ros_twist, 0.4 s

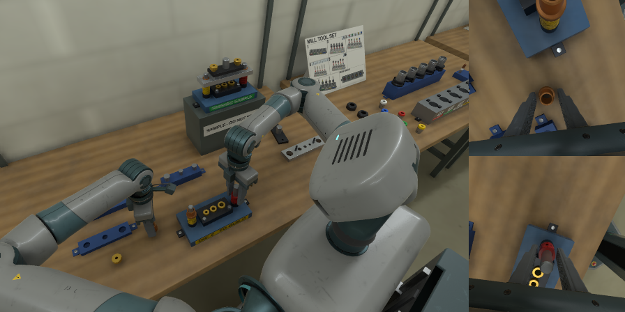R 415 -112 73, 0 0 -100, -100 0 0, 41. L 534 150 23, 0 0 -100, -87 49 0, 45. Base. Camera 29 303 862, 48 -49 -72, -68 -73 5

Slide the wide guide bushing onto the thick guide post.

right_twist: {linear: {x: -0.001, y: -0.001, z: 0.000}, angular: {x: 0.00, y: 0.00, z: 0.00}}
right_gripper: {position: 0.041}
left_twist: {linear: {x: 0.001, y: 0.001, z: 0.000}, angular: {x: 0.00, y: 0.00, z: 0.00}}
left_gripper: {position: 0.006}
cmd_vel: {linear: {x: 0.000, y: 0.000}, angular: {z: 0.000}}
